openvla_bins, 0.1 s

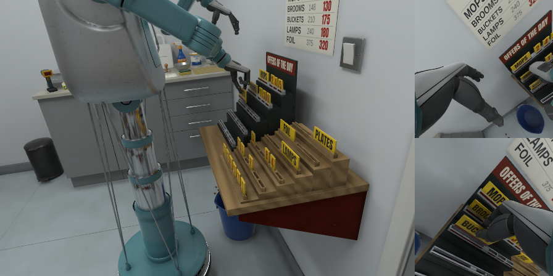R 150 -206 1130, 18 89 42, 98 -18 -2, 0, tips 15 39 125, 16 54 126, 7 44 65. L 74 -467 1176, 9 90 42, -98 15 -11, 96, tips 15 12 123, 21 -106 124, 4 -106 125. Base. Camera 479, -9 -90 -42

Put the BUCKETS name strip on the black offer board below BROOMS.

128 131 129 130 128 126 0 128 128 128 128 128 128 128 128 128 128 128 128 128 128 128 255 128 128 128 128 128 128 128 128 128 128 128 128
